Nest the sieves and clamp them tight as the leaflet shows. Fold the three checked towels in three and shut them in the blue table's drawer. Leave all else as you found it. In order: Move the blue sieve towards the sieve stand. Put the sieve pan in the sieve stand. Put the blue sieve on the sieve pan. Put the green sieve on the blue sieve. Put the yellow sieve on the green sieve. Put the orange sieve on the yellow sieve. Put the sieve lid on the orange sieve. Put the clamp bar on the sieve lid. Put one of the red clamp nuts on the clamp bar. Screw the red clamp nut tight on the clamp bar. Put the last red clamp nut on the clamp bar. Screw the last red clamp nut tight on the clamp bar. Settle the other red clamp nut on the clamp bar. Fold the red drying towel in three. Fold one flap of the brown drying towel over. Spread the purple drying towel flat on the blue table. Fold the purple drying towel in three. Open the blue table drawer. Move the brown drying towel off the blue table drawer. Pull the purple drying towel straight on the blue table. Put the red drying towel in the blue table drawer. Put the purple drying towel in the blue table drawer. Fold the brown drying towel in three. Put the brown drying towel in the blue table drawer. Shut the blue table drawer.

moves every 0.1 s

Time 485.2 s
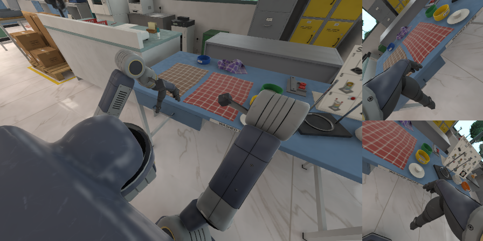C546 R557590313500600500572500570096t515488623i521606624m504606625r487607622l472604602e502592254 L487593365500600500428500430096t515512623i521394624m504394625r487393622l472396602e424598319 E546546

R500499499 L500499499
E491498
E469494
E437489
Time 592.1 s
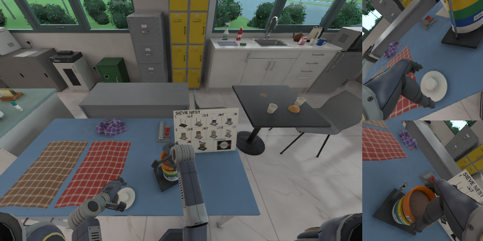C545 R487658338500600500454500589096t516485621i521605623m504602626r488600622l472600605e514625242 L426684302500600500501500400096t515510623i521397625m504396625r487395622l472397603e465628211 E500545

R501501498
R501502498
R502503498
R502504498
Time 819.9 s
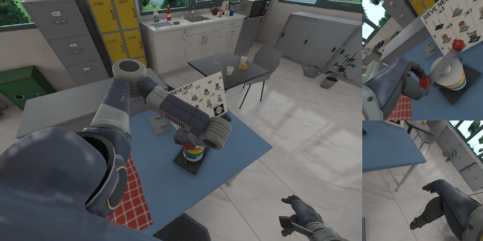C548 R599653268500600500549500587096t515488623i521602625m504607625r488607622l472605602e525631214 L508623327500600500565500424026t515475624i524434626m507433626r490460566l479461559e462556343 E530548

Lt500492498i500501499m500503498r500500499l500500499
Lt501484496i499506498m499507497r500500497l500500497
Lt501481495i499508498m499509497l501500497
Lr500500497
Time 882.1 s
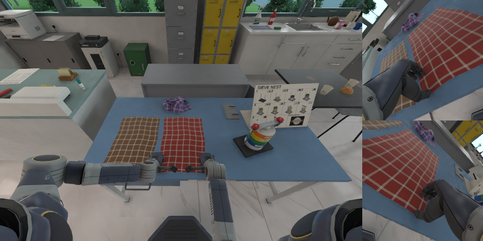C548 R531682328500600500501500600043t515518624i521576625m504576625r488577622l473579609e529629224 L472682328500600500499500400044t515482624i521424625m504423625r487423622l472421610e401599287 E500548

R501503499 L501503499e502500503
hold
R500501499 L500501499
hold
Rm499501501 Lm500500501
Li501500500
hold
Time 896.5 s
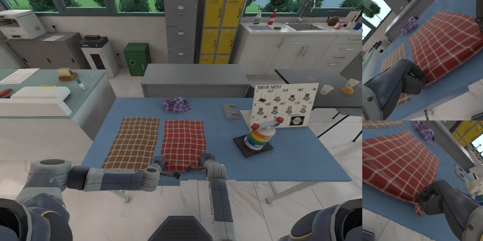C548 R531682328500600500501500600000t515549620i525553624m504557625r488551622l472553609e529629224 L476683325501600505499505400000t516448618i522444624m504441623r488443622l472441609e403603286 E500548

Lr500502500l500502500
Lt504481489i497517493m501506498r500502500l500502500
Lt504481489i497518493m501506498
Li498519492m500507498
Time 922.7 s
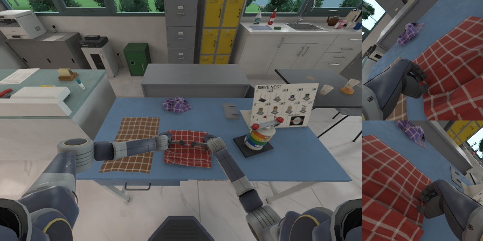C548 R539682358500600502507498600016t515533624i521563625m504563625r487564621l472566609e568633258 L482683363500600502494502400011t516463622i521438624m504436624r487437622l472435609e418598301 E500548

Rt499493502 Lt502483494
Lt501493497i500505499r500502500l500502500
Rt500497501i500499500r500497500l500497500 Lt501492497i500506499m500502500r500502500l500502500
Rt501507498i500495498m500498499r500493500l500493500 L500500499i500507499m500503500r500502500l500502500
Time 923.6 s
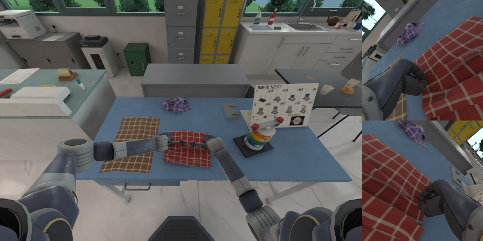C548 R539683358500600502507498600002t516541621i521557624m504559624r487557621l472559609e568633258 L482683363500600502494502400000t516456621i521442624m504440624r487443622l472441609e417598301 E500548

Rt502523489i499487495m500493498r500499500l500499500 Lt501489496i500508498m501504499r500501500
Rt503525487i499484494m500493498r500498500l500499500 Lt502479490i499514495m501507498l500501500
Rt503526485i499483493m501493497l500498500 Lt503475487i499516494m500508497r500501500
Rt504527485i499482493m501492497r500498500l500498500 Lt503473485i499518493m500509497r500502500l500501500
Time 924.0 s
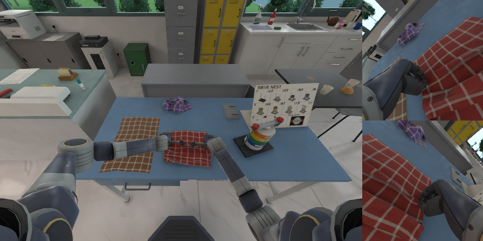C548 R539682358500600502507498600000t516543621i520558624m504557624r487555621l472558609e568633258 L482682363500600502494502400000t517455621i521442625m504442624r487444622l472442609e417598301 E500548

Rr500498500 Lt503473484i499519492m500508496l500502500
Rt504528485i501481493m500492497l501499500 Lt503472484m501509497r500502500
Ri501480492m500492497r500498500l501498500 Li499520492l500502500
Rt504529484m500491497l500498500
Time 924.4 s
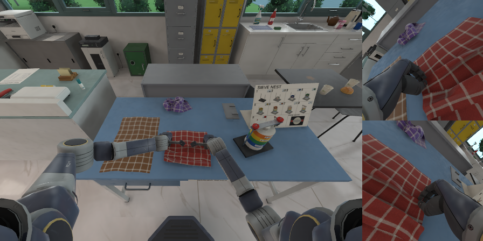C548 R539682358500600502507498600000t517544621i521558625m504555624r487553621l473556609e568633258 L482682363500600502494502400000t517455622i522442625m504443625r487446622l472444609e417598301 E500548

Ri499479491l500498500 Lt503471483r500501500
Rt505528484r500499500 Lm500509495r500502500l500501500
Rm501492496 Lt501470483m500509496
Rt505529484r500499500
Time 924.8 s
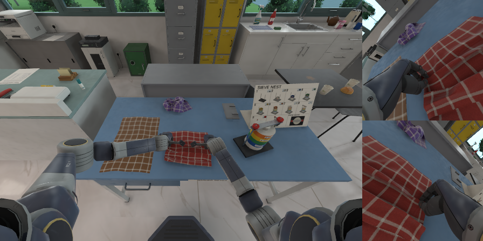C548 R539682358500600502507498600000t515544621i516558625m503554624r487552621l473554609e568633258 L482682363500600502494502400000t520454621i527443625m504450622r487448622l472446609e417598301 E500548

Li492520491l501501500
Lr500501500
Ri504478491l500499500 Lt501472484m500503499l500502500
Li489518492
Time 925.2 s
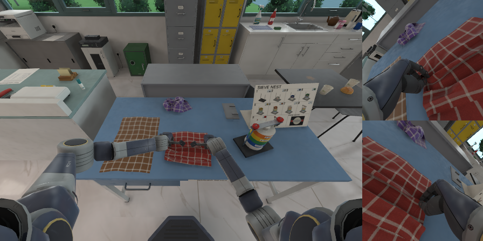C548 R539682358500600502507498600000t515545622i516558625m503554624r487551621l473553609e568633258 L483682363501600502494502400000t519450620i530445625m504450622r487449622l473447609e417598301 E500548

hold
Li492521491
Rr500499500 Li496524490
Lt505476485r500501500
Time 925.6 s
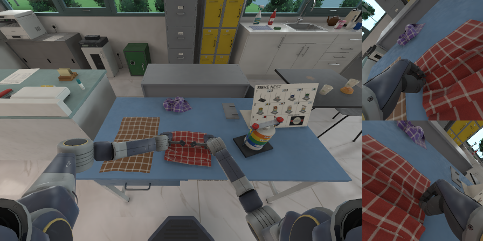C548 R539682359500600502507498600000t515545622i516558625m503554624r487551621l472553609e568633258 L483682363501600502494502400000t515449620i520438627m503449623r487449622l472448609e417598301 E500548

Li500528488m502505497
hold
hold
R501500499 L498501499m501506497
R501499499500499500500 L498500499499499501500
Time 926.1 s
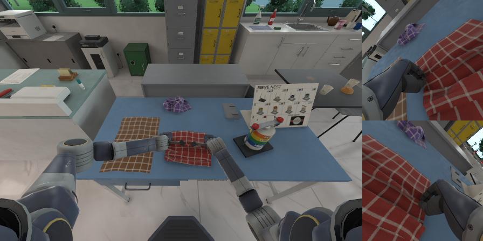C548 R539682358500600502507498600000t515545622i516558625m503554624r487550621l472553609e568633258 L483682363501600502494502400000t516449620i521438627m504449623r487450622l472448609e417598301 E500548

R500495499 L498496499499498501500
R499490499499498500500 L498492497499498500500
R499486499499497500500t505529483 L498487497499497500500e497492503
R499483499499498500500m501491496 L498483497499497500500e497489505
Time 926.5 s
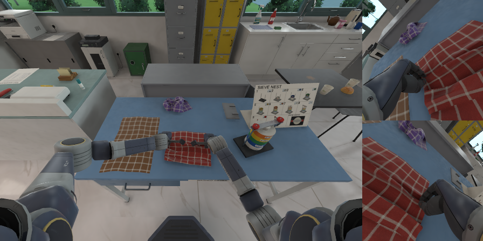C548 R539679358500600501504499600000t515544622i516558625m503554624r487550621l472553609e568633258 L482679361500600501497501400000t516449620i521438627m504449623r487450622l472448609e416596301 E500548

R498481499499498500500 L498480496
R497478499 L497478496499499500500
R496475499i503477491 L496475496
R495473499t505530483 L496474496
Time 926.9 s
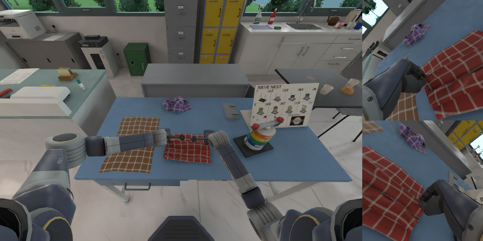C548 R538670358500600500502500600000t516544622i519558626m503552624r487550621l472553609e569632261 L481670360500600500499500400000t516449620i521438627m504449623r487450622l472448609e412592301 E500548

R495472499l500499500 L496473496e491485502
R495472499i495478490m501493497r500499500l500498500 L496472496e491483502
R496472499t502529483 L496472497e492484501
R497471499i494478490r500499500 L497471497e493485501
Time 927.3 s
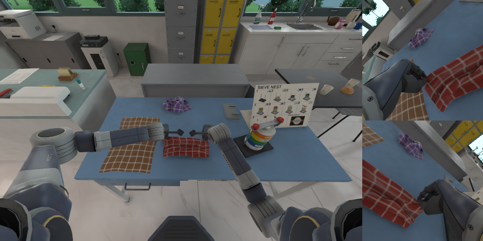C548 R536659358500600500502500600000t517547621i524557626m503551623r487550621l472551609e571630265 L479659359500600500499500400000t516449620i521438627m504449623r487450622l472448609e408585302 E500548

R498471499i496477490r500499500 L498470497e494485502
R499470498 L499470497e495484502
R500469498 L500469498e496484502
R500469498m502492496 L500469498e497485502
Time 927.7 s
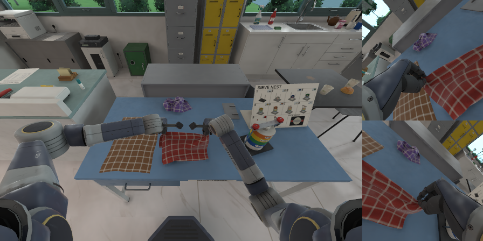C548 R535645357500600500502500600000t518547622i525557626m503551624r487549621l472551609e573628271 L478645358500600500499500400000t516449620i521438627m504449623r487450622l472448609e406578302 E500548

R500469498i494477489 L500469498e497485502
R500468498 L500469498e497483502
R500468499 L500468498e498483502
R500469498 L500468499e499483502
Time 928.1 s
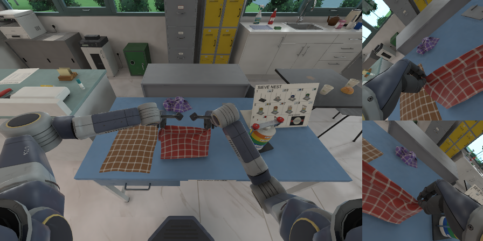C548 R535631357500600500502500600000t517547622i524557626m505551624r487549621l472551609e575623280 L478631358500600500499500400000t516449620i521438627m504449623r487450622l472448609e404571303 E500548

R500469498 L500469498e499485501
R501470498e505484520 L500469498e500485501
R500472498e505485519 L500472498e500485501
R500476498 L500476498
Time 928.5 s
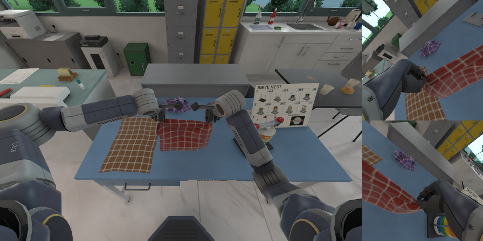C548 R535618357500600500502500600000t517547622i524557626m505551624r487549621l472551609e577617288 L478618357500600500499500400000t516449620i521438627m504449623r487450622l472448609e403564303 E500548

R500482499 L500483499
R500489499 L500490499
L500495499
hold
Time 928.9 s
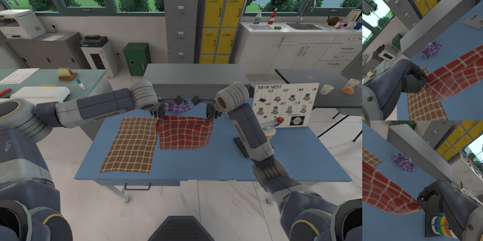C548 R535613357500600500502500600000t517547622i524557626m505551624r487549621l472551609e577614291 L478613357500600499499499400000t516449620i521438627m504449623r487450622l472448609e403562303 E500548

hold
hold
hold
hold
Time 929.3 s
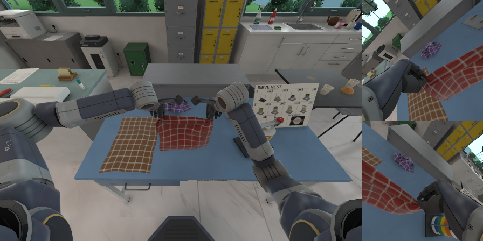C548 R535613357500600500502500600000t517547622i524557626m505551624r487549621l472551609e577614291 L478613357500600499499499400000t516449620i521438627m504449623r487450622l472448609e403562303 E500548

hold
hold
hold
hold
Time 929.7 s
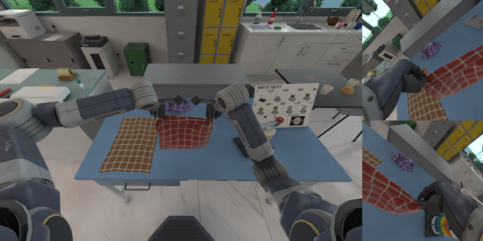C548 R535613357500600500502500600000t517547622i524557626m505551624r487549621l472551609e577614291 L478613357500600499499499400000t516449620i521438627m504449623r487450622l472448609e403562303 E500548

hold
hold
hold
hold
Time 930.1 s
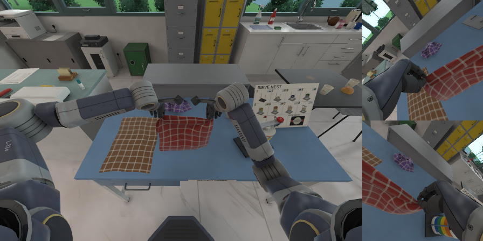C548 R535613357500600500502500600000t517547622i524557626m505551624r487549621l472551609e577614291 L478613357500600499499499400000t516449620i521438627m504449623r487450622l472448609e403562303 E500548

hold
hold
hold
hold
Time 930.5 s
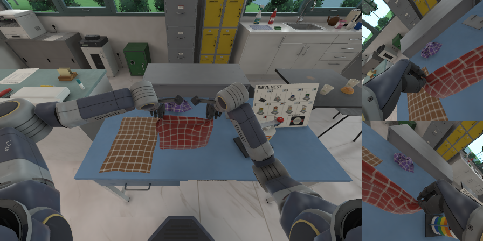C548 R535613357500600500502500600000t517547622i524557626m505551624r487549621l472551609e577614291 L478613357500600499499499400000t516449620i521438627m504449623r487450622l472448609e403562303 E500548

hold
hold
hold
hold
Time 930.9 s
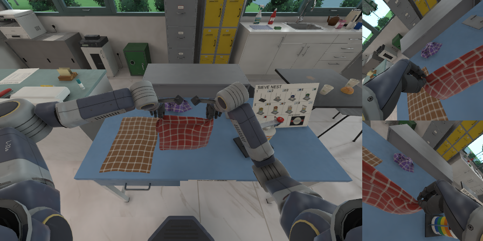C548 R535613357500600500502500600000t517547622i524557626m505551624r487549621l472551609e577614291 L478613357500600499499499400000t516449620i521438627m504449623r487450622l472448609e403562303 E500548

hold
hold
R500501499 L500501499
R501504501 L500504501
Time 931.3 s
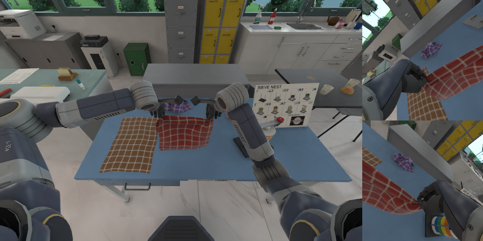C548 R535613357500600500502500600000t517547622i524557626m505551624r487549621l472551609e577614291 L478613358500600499499499400000t516449620i521438627m504449623r487450622l472448609e403562303 E500548

R501508503 L501508503
R500512504 L501512504
R500515504 L500515504
R501517503 L500517503e502507501
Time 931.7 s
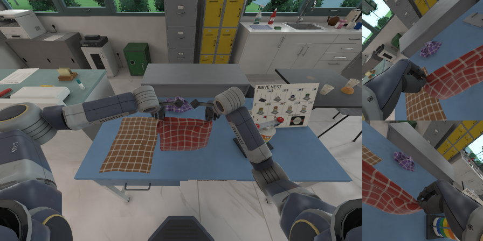C548 R535619359500600500502500600000t517547622i524557626m505551624r487549621l472551609e576616288 L478619360500600499499499400000t516449620i521438627m504449623r487450622l472448609e404565303 E500548

R500516500 L501517500
R500515496 L500515496
R500515491 L500514490
R500514486 L500514486
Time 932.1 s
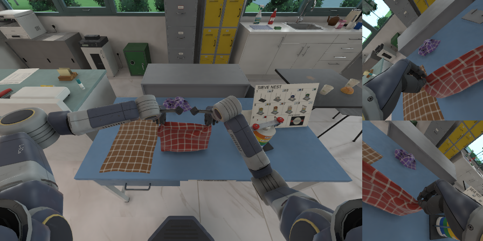C548 R535627357500600500502500600000t517547622i524557626m505551624r487549621l472551609e576621283 L478626357500600499499499400000t516449620i521438627m504449623r487450622l472448609e404569303 E500548

R500513483 L500513483
R500513482 L500513482e497506497
R500513482 L500513481e497505497
R500513481 L500513481
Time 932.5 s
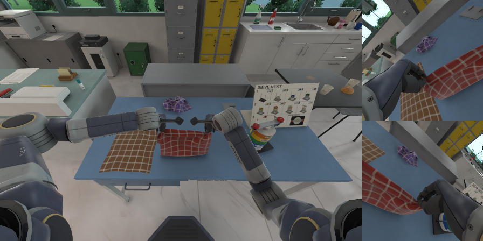C548 R535631350500600500502500600000t517547622i524557626m505551624r487549621l472551609e575626275 L478631351500600500499500400000t516449620i521438627m504449623r487450622l472448609e402571301 E500548

R499513481 L500513481
R500514481 L500513481
R500514481 L499513482
R500513482 L500513482
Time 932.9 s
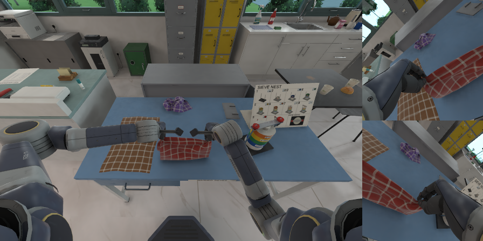C548 R535638342500600500502500600000t517547622i524557626m505551624r487549621l472551609e571631264 L478638343500600500499500400000t516449620i521438627m504449623r487450622l472448609e401576299 E500548

R500513482 L500514481e499507497
R500513481 L500514481
R500513481 L500513481
R500514481 L500513481
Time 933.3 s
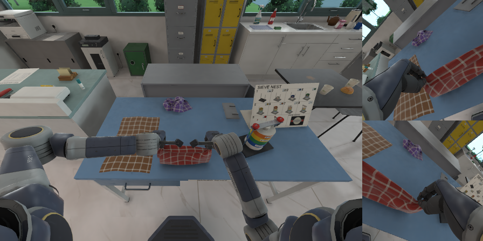C548 R535643335500600500502500600000t517547622i524557626m505551624r487549621l472551609e564635250 L478644336500600500499500400000t516449620i521438627m504449623r487450622l472448609e400580298 E500548

R499514481 L500513481
R499513482 L500513482
R500513482 L500513482e500507497
R501513482e463493464 L500513482e501507497
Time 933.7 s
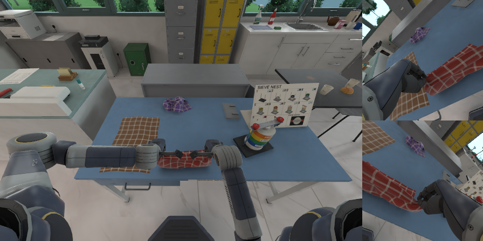C548 R535650326500600500502500600000t517547622i524557626m505551624r487549621l472551609e552636235 L478650327500600500499500400000t516449620i521438627m504449623r487450622l472448609e400584296 E500548

R500513481e463490465 L500513481e501509496
R499513481 L500513481e501510496
R500513483 L500512483e501509496
R501511486 L501510486e501507497
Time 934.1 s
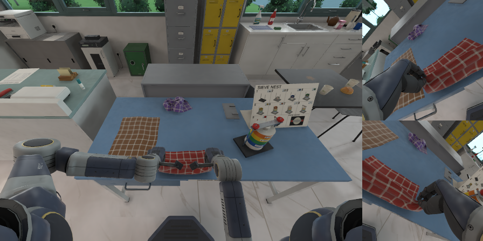C548 R535656319500600500502500600000t517547622i524557626m505551624r487549621l472551609e538631221 L478656320500600500499500400000t516449620i521438627m504449623r487450622l472448609e401588294 E500548

R501507490 L501507490
R501504493e500498493 L501504493
hold
hold
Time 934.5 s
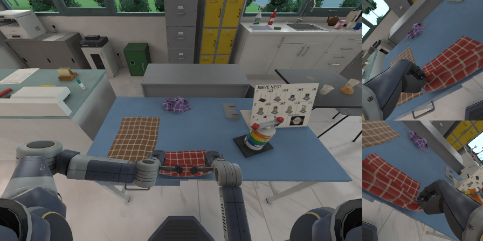C548 R534658317500600500502500600000t517547622i524557626m505551624r487549621l472551609e536629217 L478658318500600500499500400000t516449620i521438627m504449623r487450622l472448609e401590294 E500548

L500500499
hold
R500500499
R500500501 L500499501
R500500503499500500500 L501500503499500500500
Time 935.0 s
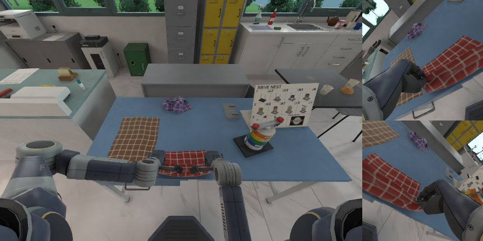C548 R534658318500600500502500600000t517547622i524557626m505551624r487549621l472551609e536629217 L478658318500600499499499400000t516449620i521438627m504449623r487450622l472448609e401590294 E500548

R500500508498500500500 L501501507498500500500
R500502511497500501500 L501501511498500500500
R501503514496500501500 L500501514497500500500
R500504516496499500500 L500503516496500500500
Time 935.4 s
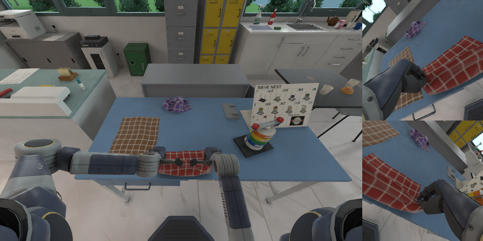C548 R534659322500600495502505600000t517547622i524557626m505551624r487549621l472551609e543633226 L478658323500600496499496400000t516449620i521438627m504449623r487450622l472448609e401589294 E500548

R500506517496500500500 L499506516495500500500e503493506
R500508517495500500500 L500507516495500500500
R500509517494500500500 L499508516495500500500
R499509517494500500500 L499510516494500500500
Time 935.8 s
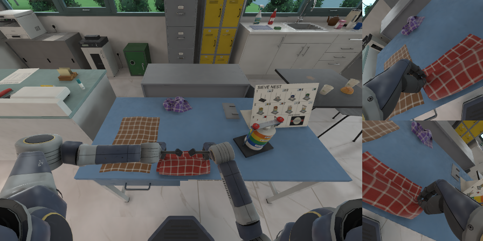C548 R534663331500599486502514599000t517547622i524557626m505551624r487549621l472551609e557636241 L477662331500599486499486401000t516449620i521438627m504449623r487450622l472448609e402587296 E500548

R499510517494500501500 L499510516494500500500
R499510517495500501500 L498510516495500500500
R499510517495500500500 L498510515495500500500
R499510516494500500500 L499510514494500500500e508496508
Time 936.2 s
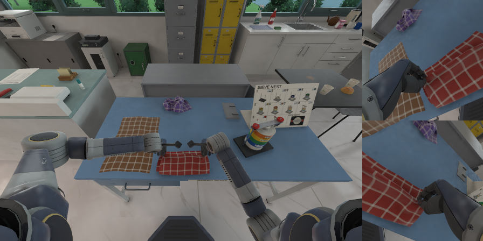C548 R533667338500597478502522597000t517547622i524557626m505551624r487549621l472551609e568634256 L477667337500597478499478403000t516449620i521438627m504449623r487450622l472448609e404587298 E500548

R499510515494500500500 L499511513494500500500
R499510514494500500500 L499511513494500500500
R500510513494500500500 L499510512494500500500
R500510513495500501500 L499510512494500500500
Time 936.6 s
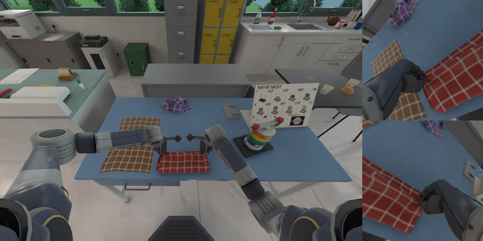C548 R533672344500595468502532595000t518547622i524557626m505551624r487549621l472551609e572630267 L476672343500595468499468405000t517449620i521438627m504449623r487450622l472448609e408586301 E500548

R499511513495500501500 L499511512494501500500
R499511512494500500500 L499511512494500500500
R500509511495500500500 L499509510495500500500
R500507510496500500500 L499508508496500500500
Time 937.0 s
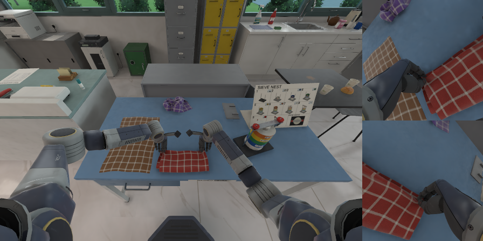C548 R532676349499592461501539592000t518547622i524557626m505551624r487549621l472551609e572626276 L476676347500592461499461408000t517449620i521438627m504449623r487450622l472448609e413588303 E500548

R500505507497500500500 L500505506497500500500
R500503503498500500500 L500503503498500500500
R500501500
hold
L500499499
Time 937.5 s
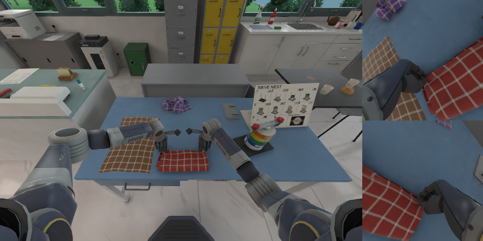C548 R532678351499591458501542591000t518547622i524557626m505551624r487549621l472551609e571624280 L476678349500590457499457410000t517449620i521438627m504449623r487450622l472448609e416590304 E500548

hold
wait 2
R500500500
L500500499
R500501500 L500501500t502484491i499523491m500504498r500499500l500499500
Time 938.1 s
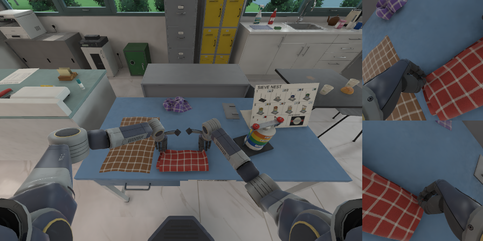C548 R532678351499591458501542591000t518547622i524557626m505551624r487549621l472551609e571624280 L476678349500591458499458409000t517449620i521437627m504449623r487450622l472448609e416590304 E500548

R500501500m500492496 L500502500t500501500i499513496m500498501r500495500l500495500
R500501500t501520489i496482492m500495497r500502500l500502500 L500501500t497513504i499506498m500494502r500492500l501494500
Rt499503499i497493497m500502500r500507500l500505500 L500500500t497517504i498504498m500491502r500492500l500493500
R501500500t498488503i497502499m500508501r500508500l500507500 Lt496519504i499503498m500491502r500494500l500494500
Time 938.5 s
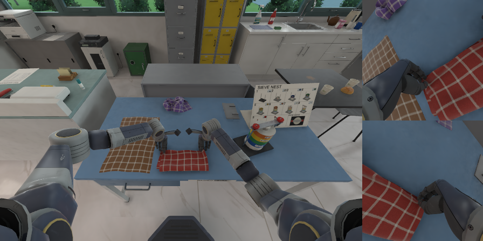C548 R532679351499591458501542591000t518547622i524557626m504552624r487551621l472553609e571624280 L476679350500591458499458409001t516459623i521442626m504444625r487443622l473442609e416590304 E500548

Rt497486503i497502499m500508501r500509500l500509500 Lt498511502
R500499499t497486503i498502499m499506501 Lt500502500i500499500m500499500
Rt499494501m500502501l500504500
Rt500499500
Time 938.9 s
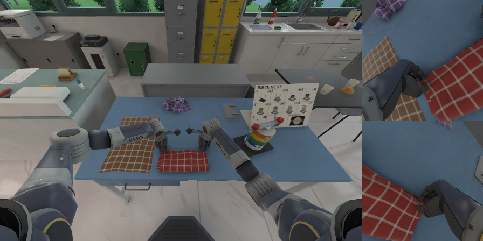C548 R532679352499591458501542591013t515532625i521560625m504560626r487560621l472562609e571624280 L476679350500591458499458409012t515467624i521441625m504439625r487440622l472438609e416590304 E500548

Rt500499499i500502500m500502499r500503500l500503500 Lt500501500i500497500m500498500r500498500l500497500
Rm500502499 L500499500
Rt500499500 Lr500498500
hold
Rt500497500i500503500m500502500r500502500l500503500 Lt500503500i500497500m500498500r500497500l500498500
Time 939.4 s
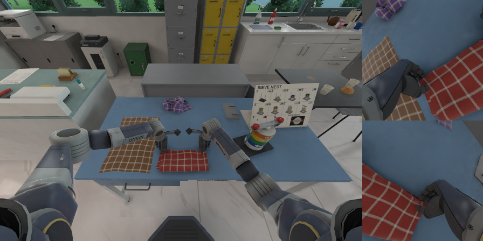C548 R532679352499591458501542591015t515532624i521562625m504562625r487563621l472565609e571624280 L476679350500591458499458409016t515468625i521438625m504437625r487437622l472435609e416590304 E500548

hold
hold
hold
Rt501498500i500503500m500503500r500503500l500502500 Lt500503500i500497500m500497500r500497500l500497500
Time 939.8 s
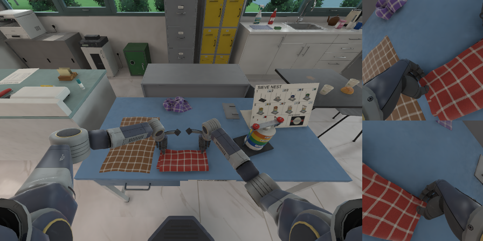C548 R532679352499591458501542591021t515529624i521565625m504564625r487565621l472567609e571624280 L476679350500591458499458409021t515471625i521435625m504435625r487435622l472433609e416590304 E500548

R500499500 L500499499
Rt500498500 Lt500502500r500498500
hold
Rt500497500i500502500m500503500r500502500l500503500 Lt500502500i500498500m500497500r500498500l500497500
hold
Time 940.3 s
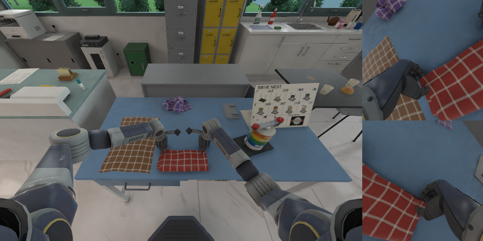C548 R532679352499591458501542591028t515526624i521568625m504568625r487569621l472571609e571624281 L476679350500591458499458409028t515474624i521432625m504431625r487431622l472429609e416590304 E500548

R501498499r500502500 L500499499t500502500
hold
R500499499t500497500i500503500m500502500r500503500l500503500 Lt500503500i500497500m500498500r500497500l500498500
L500498500
